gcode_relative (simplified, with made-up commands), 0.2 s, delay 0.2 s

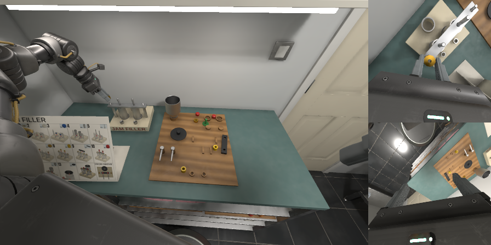R 267 -183 488, 11 16 -98, 20 96 18, 110. L 553 639 193, 26 -21 -94, -65 -76 0, 27. Base. Head 21 46. Camera 126 29 644, 64 25 -72, 36 -93 0

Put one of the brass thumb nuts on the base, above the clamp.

T2 G91 G1 X0.3 Y0.0 Z0.4 A0.0 B0.0 C0.0 S17.5
